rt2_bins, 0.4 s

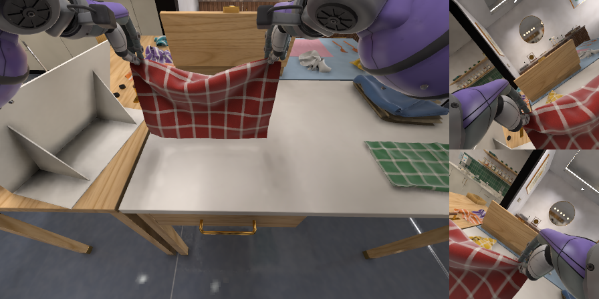R 581 -104 1087, 38 2 -93, 93 5 38, 0, tips 16 44 122, 22 57 125, 4 54 124, -12 52 122. L 582 195 1087, 37 -2 -93, -93 5 -37, 0, tips 15 -43 122, 21 -56 125, 4 -55 124, -12 -52 122. Base. Head 0 50. Camera 180 0 1250, 64 0 -77, 0 -100 0

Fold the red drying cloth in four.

0 128 128 128 128 128 128 255 128 128 128 128 128 128 128 128 128 128 128 128 128 128 128 128 128 128 255 128 128 128 128 128 128 128 128 128 128 128 128 128 128 128 128 128
